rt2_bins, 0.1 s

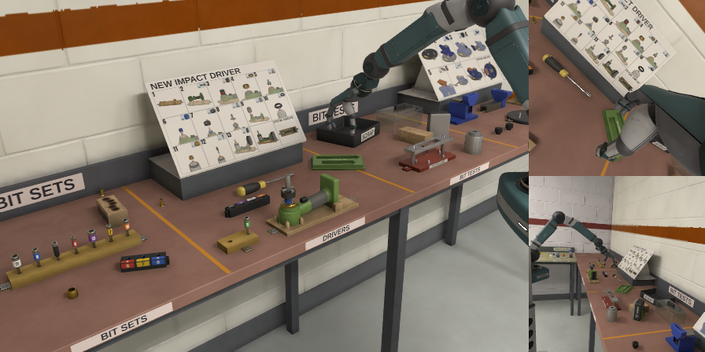R 484 -450 189, 0 0 -100, 67 -74 0, 72, tips 15 3 124, 21 90 125, 4 90 125. Base. Camera 639 1069 690, 6 -92 -40, -100 -4 -4

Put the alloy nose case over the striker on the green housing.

0 128 128 128 128 128 128 63 128 128 128 128 128 128 128 128 128 126 128 116
